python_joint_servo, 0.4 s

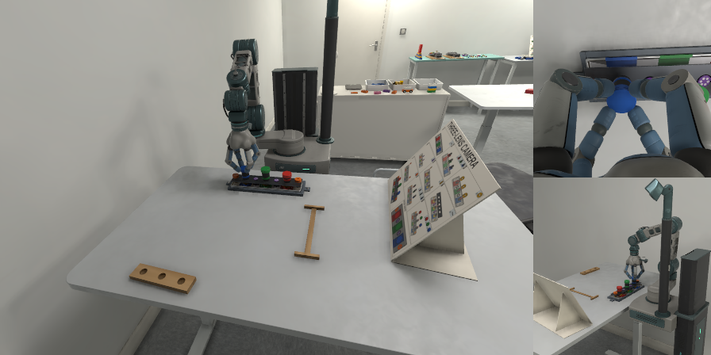R joints 81 -89 -11 134 0 57 -36, 329 -135 87, 0 0 -100, 74 67 0, 31, tips 0 -26 155, 25 0 155, 0 24 154, -25 0 155. Torso joints 577. Base. Camera 1165 189 568, -82 -23 -52, -23 97 -7
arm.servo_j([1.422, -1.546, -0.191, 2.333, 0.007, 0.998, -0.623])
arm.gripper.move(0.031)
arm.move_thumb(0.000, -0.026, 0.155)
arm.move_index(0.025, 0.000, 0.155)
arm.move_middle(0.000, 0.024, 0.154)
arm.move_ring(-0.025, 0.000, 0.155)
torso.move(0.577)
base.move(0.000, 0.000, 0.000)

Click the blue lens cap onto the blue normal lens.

arm.servo_j([1.414, -1.538, -0.192, 2.349, 0.008, 0.983, -0.408])
arm.gripper.move(0.016)
arm.move_thumb(0.000, -0.016, 0.152)
arm.move_index(0.009, 0.000, 0.148)
arm.move_middle(0.000, 0.010, 0.148)
arm.move_ring(-0.009, 0.000, 0.147)
